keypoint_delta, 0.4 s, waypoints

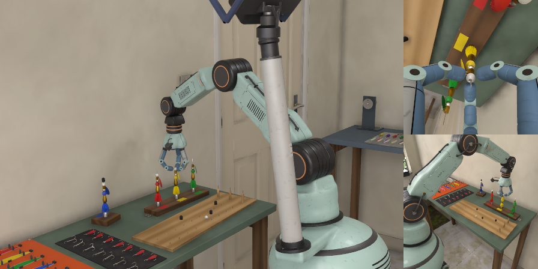R -113 546 1843, 0 100 0, -74 0 67, 17, tips 0 -16 132, 15 9 132, -14 7 132. Base. Camera 679, -1 22 98, 100 2 0

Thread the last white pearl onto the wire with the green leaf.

R500489499503500497497500503t500498500i501501500m498501500 B500500500
